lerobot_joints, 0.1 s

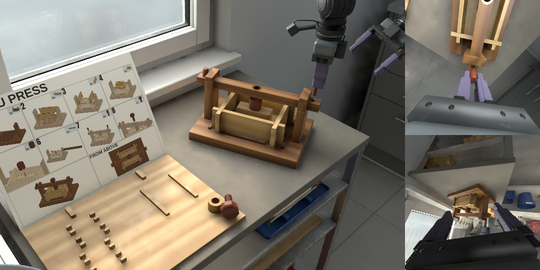R joints -14 46 -12 97 -60 3 -19, 309 -234 199, 14 74 -66, -95 -9 -30, 94. L joints 70 5 -117 108 -68 -28 51, 242 6 222, 0 0 -100, 62 -78 0, 16. Torso joints 696. Base. Camera -453 725 756, 70 -38 -60, -47 -88 2
{"right_j1.pos": -14.5, "right_j2.pos": 46.3, "right_j3.pos": -12.0, "right_j4.pos": 97.4, "right_j5.pos": -60.0, "right_j6.pos": 2.8, "right_j7.pos": -19.0, "right_grip.pos": 100, "left_j1.pos": 69.7, "left_j2.pos": 5.3, "left_j3.pos": -117.2, "left_j4.pos": 107.9, "left_j5.pos": -68.2, "left_j6.pos": -28.0, "left_j7.pos": 50.5, "left_grip.pos": 17, "t1.pos": 696.0, "forward.pos": 0.0, "left.pos": 0.0, "turn_left.pos": 0.0}

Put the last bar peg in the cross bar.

{"right_j1.pos": -14.5, "right_j2.pos": 46.3, "right_j3.pos": -12.0, "right_j4.pos": 97.3, "right_j5.pos": -60.0, "right_j6.pos": 2.8, "right_j7.pos": -19.0, "right_grip.pos": 100, "left_j1.pos": 69.0, "left_j2.pos": 5.5, "left_j3.pos": -117.8, "left_j4.pos": 107.1, "left_j5.pos": -67.1, "left_j6.pos": -28.6, "left_j7.pos": 49.3, "left_grip.pos": 0, "t1.pos": 696.2, "forward.pos": 0.0, "left.pos": -0.1, "turn_left.pos": 0.0}
